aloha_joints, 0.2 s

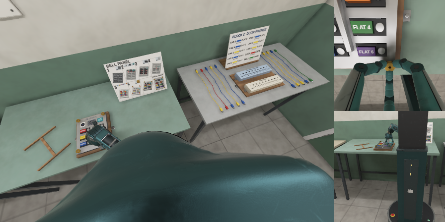R joints -41 13 84 15 -61 157, 396 310 909, 0 0 -100, -48 -88 1, 16, tips 0 -16 151, 15 9 152, -14 8 151. Torso joints 831. Base. Head -17 62. Camera 92 -18 1707, 45 -14 -88, -30 -96 0
[-0.719, 0.231, 1.471, 0.261, -1.056, 2.735, 0.11, 0.000, -0.016, 0.151, 0.015, 0.009, 0.152, -0.014, 0.008, 0.151, 0.831, 0.000, 0.000, 0.000, -0.300, 1.080]

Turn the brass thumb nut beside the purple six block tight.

[-0.739, 0.223, 1.481, 0.165, -1.027, 2.892, 0.16, 0.000, 0.013, 0.132, -0.021, -0.012, 0.120, 0.021, -0.012, 0.122, 0.831, 0.000, 0.000, 0.000, -0.298, 1.080]
